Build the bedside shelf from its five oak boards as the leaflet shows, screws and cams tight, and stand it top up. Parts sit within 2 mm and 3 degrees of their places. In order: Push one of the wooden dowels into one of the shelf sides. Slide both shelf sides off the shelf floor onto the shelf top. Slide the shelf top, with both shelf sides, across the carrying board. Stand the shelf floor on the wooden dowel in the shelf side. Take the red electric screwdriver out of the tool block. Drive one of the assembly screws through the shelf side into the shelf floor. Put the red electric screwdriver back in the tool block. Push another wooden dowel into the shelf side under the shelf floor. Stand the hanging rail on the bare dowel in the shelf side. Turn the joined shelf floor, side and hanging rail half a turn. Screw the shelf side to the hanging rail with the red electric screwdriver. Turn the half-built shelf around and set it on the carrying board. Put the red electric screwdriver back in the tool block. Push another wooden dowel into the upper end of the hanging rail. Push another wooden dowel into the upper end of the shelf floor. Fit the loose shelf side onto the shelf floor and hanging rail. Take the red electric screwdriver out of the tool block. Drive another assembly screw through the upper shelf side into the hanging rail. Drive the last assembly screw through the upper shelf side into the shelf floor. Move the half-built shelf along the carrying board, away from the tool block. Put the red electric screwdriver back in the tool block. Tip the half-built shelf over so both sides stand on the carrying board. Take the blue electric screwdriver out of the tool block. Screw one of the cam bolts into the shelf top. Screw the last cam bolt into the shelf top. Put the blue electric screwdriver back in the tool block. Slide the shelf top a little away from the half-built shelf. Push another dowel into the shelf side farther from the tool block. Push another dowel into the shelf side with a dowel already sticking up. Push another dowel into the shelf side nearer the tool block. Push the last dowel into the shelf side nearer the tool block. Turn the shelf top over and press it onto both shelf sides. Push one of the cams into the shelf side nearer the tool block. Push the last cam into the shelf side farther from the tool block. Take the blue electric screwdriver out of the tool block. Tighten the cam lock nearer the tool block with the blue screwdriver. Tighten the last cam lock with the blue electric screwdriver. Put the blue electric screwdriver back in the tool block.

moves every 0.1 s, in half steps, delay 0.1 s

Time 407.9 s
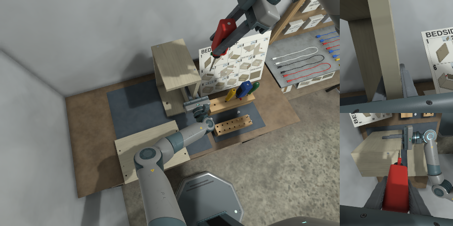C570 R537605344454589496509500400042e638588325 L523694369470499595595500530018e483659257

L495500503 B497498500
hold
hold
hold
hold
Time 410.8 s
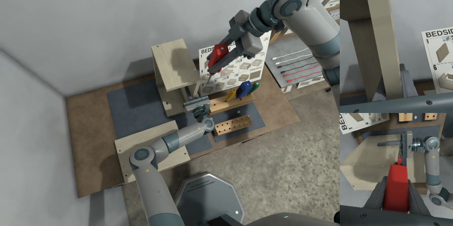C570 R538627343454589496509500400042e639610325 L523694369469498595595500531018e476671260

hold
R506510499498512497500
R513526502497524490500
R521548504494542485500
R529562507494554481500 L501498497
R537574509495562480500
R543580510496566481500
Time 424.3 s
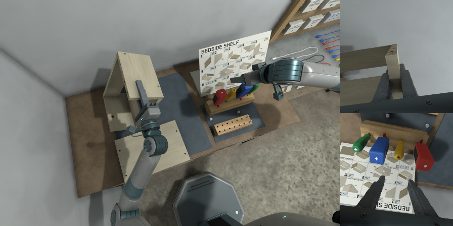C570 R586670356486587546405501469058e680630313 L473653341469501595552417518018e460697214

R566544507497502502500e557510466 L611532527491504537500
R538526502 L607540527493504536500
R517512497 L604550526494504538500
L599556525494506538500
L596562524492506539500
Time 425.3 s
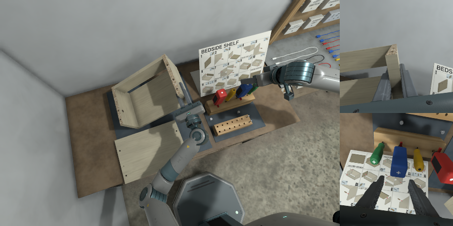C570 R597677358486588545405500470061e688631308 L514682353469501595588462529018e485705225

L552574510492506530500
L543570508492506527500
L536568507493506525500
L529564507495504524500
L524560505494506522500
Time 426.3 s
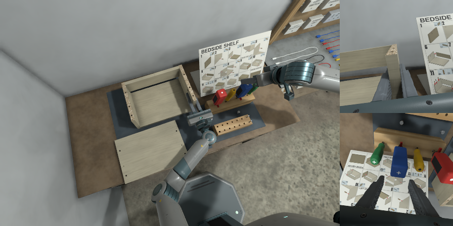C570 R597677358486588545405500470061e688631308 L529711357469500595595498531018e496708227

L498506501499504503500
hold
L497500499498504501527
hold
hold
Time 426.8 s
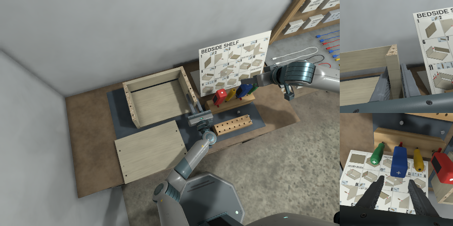C570 R597677358486588545405500470061e688631308 L530712358470499595595501530045e496707227

hold
hold
L498500497
hold
hold
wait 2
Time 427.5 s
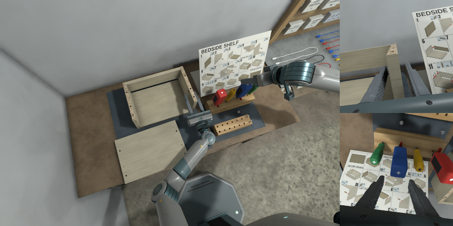C570 R597677358486588545405500470061e688631308 L530713358471500596596501529045e495707227

R496496497 L495500496
R495496496 L494500497
hold
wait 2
R499520498499502498500
R499546498
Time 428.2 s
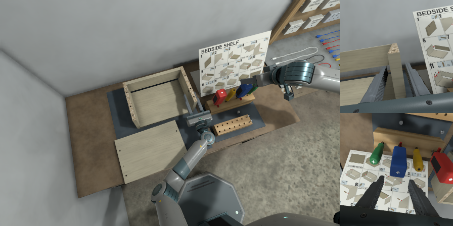C570 R597677358486588545405500470061e688631308 L529713357471500596596501529045e495707227

R497570499
R496580497
R498582497
R500578496
R500566496
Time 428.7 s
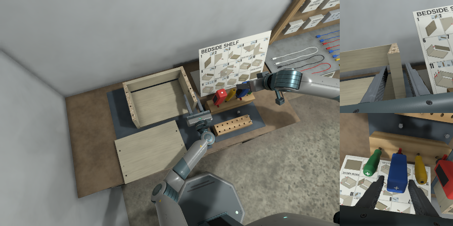C570 R597693358487588545404500471061e687640306 L529713358471500596596501529045e495707227

R498554497
R498534497
hold
R499502498
hold
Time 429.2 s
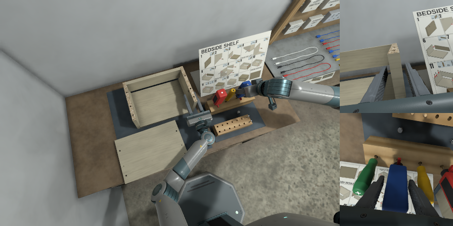C570 R597702358487588545404500471061e687644305 L529713357471500596596501529045e495707227

R499498498500500500460
R499498498500500500460
R499496498500500500460
R498498497500500500490
R498498497500500500490
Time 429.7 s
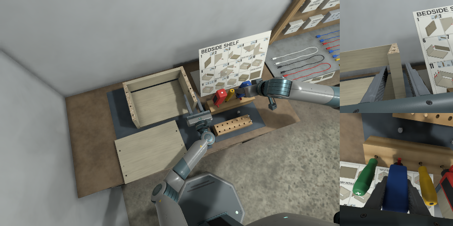C570 R597702358487588545404500471042e687644305 L529713357471500596596501529045e495707227

R498498497500500500490
hold
hold
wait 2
R498472497e501480506
R498446497
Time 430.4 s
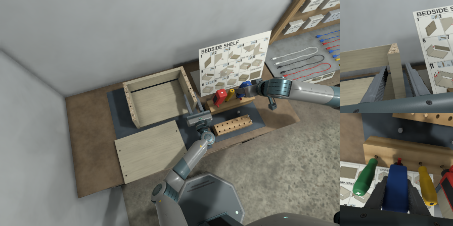C570 R597703358487588545404501471042e687643305 L529713357471500596596501529045e495707227

R499412498
R498398497
R498402497
R498414497
R499428494500498500500
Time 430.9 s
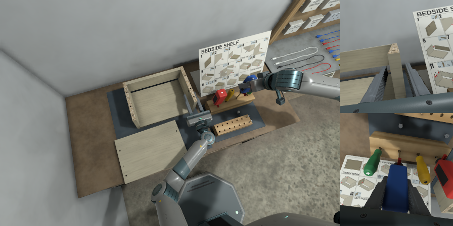C570 R597685358486588545404500471042e687634308 L529713357471500596596501529045e495707227

R502436487498492501500
R509440467496474500500
R517442445493456499500
R520444429495440498500
R517452424497430499500
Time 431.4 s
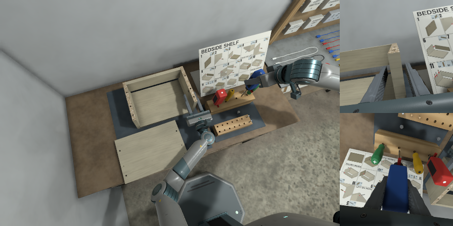C570 R599672352479590539411499454042e695627304 L529713358471500596596501529045e495707227

R514464428500424500500e561474454
R514478430502422499500e559480453
R517490433503422498500e554486453
R522498428504422500500e549494452
R528510423503422501500e551496448
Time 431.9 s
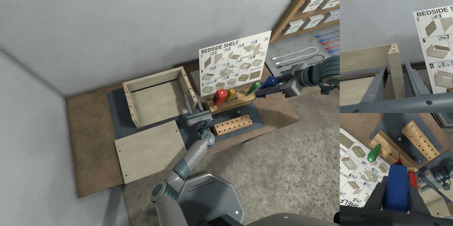C570 R603667337462590522450501413042e708623294 L529713358471500596596501529045e495707227

R531522416502424503500
R526542416500430504500
R521554426499440507500
R513564449498462505500
R506562474
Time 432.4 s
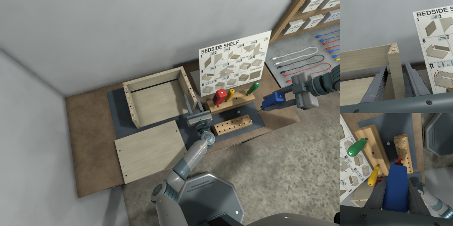C570 R609675321453588501500501400042e717625283 L529713357471500596596501529045e495707227

R501542490
hold
hold
hold
R500506496500498500500
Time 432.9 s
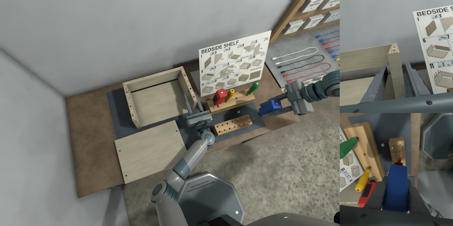C570 R609682319452588498504500400042e717626282 L529713358471500596596501529045e495707227

R500516496
R500516496498498501500
hold
hold
hold
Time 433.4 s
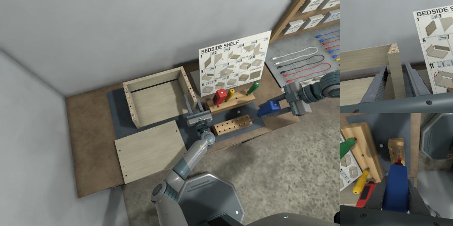C570 R609685319452588497506500400042e717627282 L529713358471500596596501529045e495707227

R497494499
hold
hold
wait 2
R498500497
R498504497
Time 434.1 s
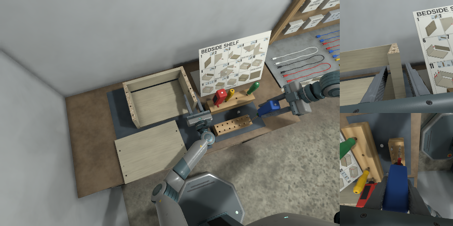C570 R609685319452588497506500400042e717627282 L529713357471500596596501529045e495707227

R498506497
R499506498
R499506498
hold
hold
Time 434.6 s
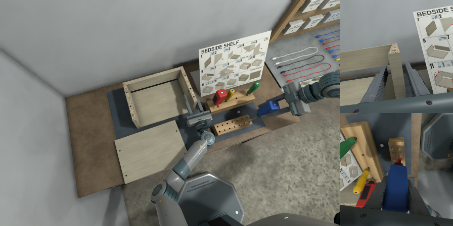C570 R609685319451587497506500400042e717628282 L529713357471500596596501529045e495707227

hold
R498506497
hold
R498504497
hold
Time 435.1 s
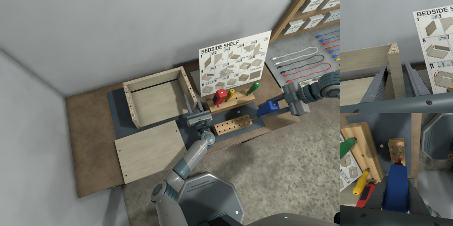C570 R609686319452588497506500400042e717628283 L529713357471500596596501529045e495707227

hold
hold
R500502496
hold
hold
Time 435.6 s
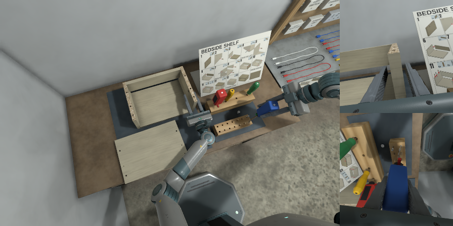C570 R609686319452588498506501400042e717628282 L529713357471500596596501529045e495707227

hold
hold
R498500497
R498494497
R500488496
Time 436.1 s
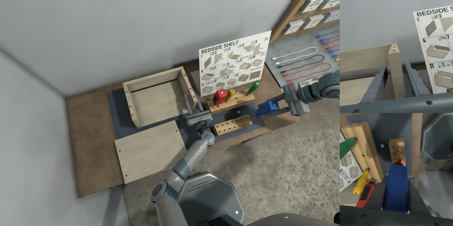C570 R609686319452587497506500400042e717628283 L529713357471500596596501529045e495707227

R498480497
R498474497
R498466497
R498458497
R499448498
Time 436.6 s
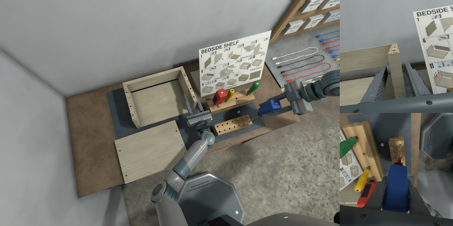C570 R609681319452588497505500400042e717626283 L529713357471500596596501529045e495707227

R501446497
R498460497
R498478497
hold
hold
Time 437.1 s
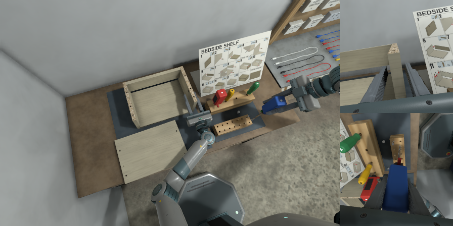C570 R609674319452588497506500400042e716625284 L529713357471500596596501529045e495707227

hold
R500482496 L505498476
R500470496 L511498455
R500470496 L518498430
R498482497 L522496417
L524496408e495520446
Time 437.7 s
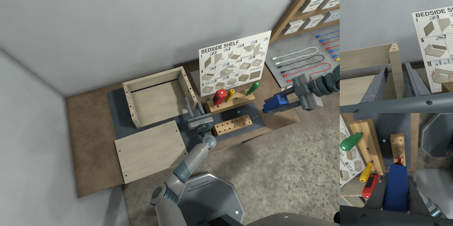C570 R609671319452588497506500400042e716624284 L531713350471500596596501529045e494710220

L526498407e495518446
L523500418
L515498432
L487490457
L457482476502500499500
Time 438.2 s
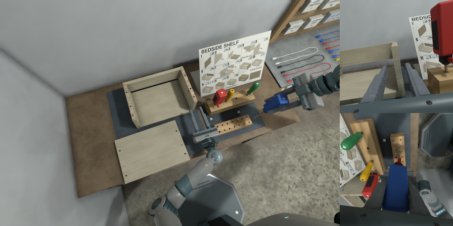C570 R609670319452588497506500400042e716624284 L536713332471500596596501529045e493713209

L421470490503500498500
L395460493503502498500
L374454493504502500500
L365450493504504500500e382454477
L360448496e380444478
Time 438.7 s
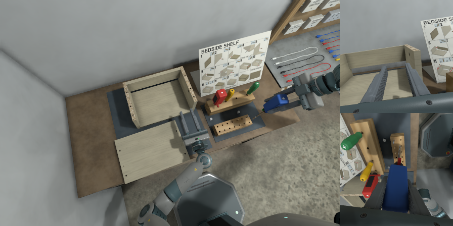C570 R608670319452588497506500400042e716624284 L517706330472499596596500528045e473708203

L360446496
L360448496500500500500
L360448496498498501500
L365448496
L373448494498496501500
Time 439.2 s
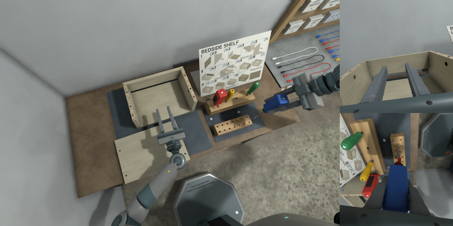C570 R609670319452588497506500400042e716624284 L486695329473499596596500527045e450694197

L393456494498496501500
L421466494
L454480496
R501496497 L477490497
hold
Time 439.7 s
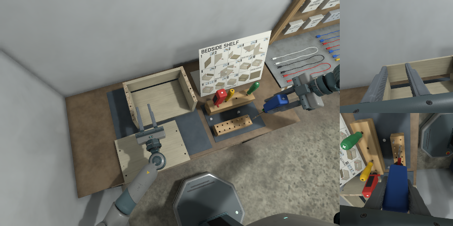C570 R608670319452588497506500400042e716624284 L467688329471500596596500529045e440685193

hold
hold
L501498497
R500486496e497486504 L501488497e498488508
R501472497e497470504 L501474497e498472508
R501452497e497456504 L499454498e497456506
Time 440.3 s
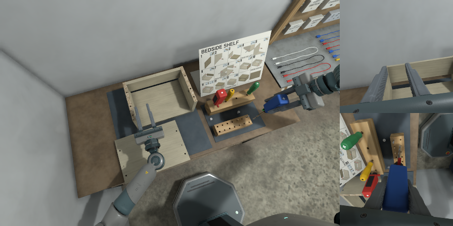C570 R609669319452588497506500400042e716621284 L467686329471499596596501529045e439683193

R501438497e496450505 L498440497e498448505
R500438496e496448505 L498440497e498446505
R498442497e496448505 L500444496e500448504
R498446497e496450505 L501448497e502450503
R499444498e496450505 L499448498e502450503
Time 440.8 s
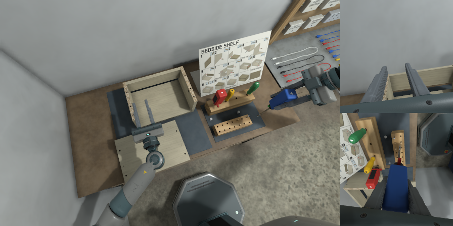C570 R608657319452588497506500400042e716610284 L467674329471499596596501529045e439672193

R501450497e497452504 L499452498e504452503
R501464497e498460501 L498466497e505460502
L500484496
hold
hold
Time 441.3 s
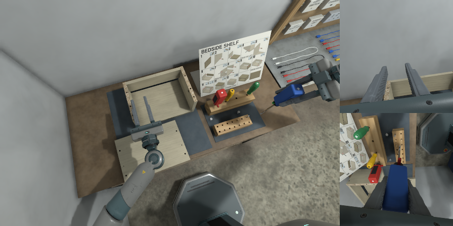C570 R609650319452588497506500400042e717603284 L467668329471500596596501529045e439664193

hold
L499496498
hold
L501496497
L504498500 B499502500
L511498503 B499506500
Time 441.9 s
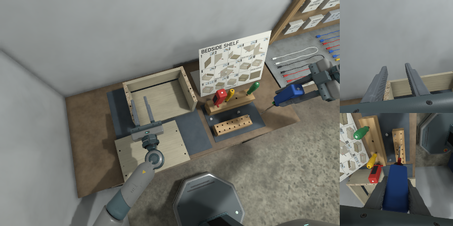C570 R609650319452588497506500400042e716603284 L467668329471500596596501529045e439665193

L515498506 B499509500
L517498506 B498510500
L521500509 B497512500
L527498512 B497514500
L530498513 B497515500
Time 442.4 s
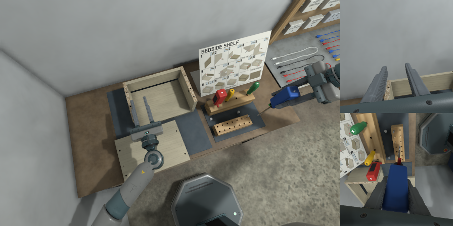C570 R603650316452588497506500400042e711603281 L467668328471500596596501529045e437667194

L531498515 B497514500
L530498513 B498514500
L530496513 B498514500
L526498513 B498513500
L522498511 B498510500
